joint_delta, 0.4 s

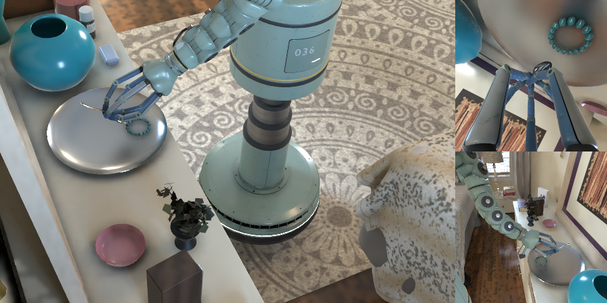R joints 69 19 -25 33 40 -14 -33, 146 -562 77, -7 -80 -59, 94 -26 23, 0, tips 0 -3 189, -10 3 180, 3 4 190, -5 7 193, -9 -3 193. Torso joints 228. Camera 1287 -854 1275, -58 32 -75, 42 90 6

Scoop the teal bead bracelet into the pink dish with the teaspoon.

R562516493494463479489500t500507498i510496506m497497498r504494496l509503495
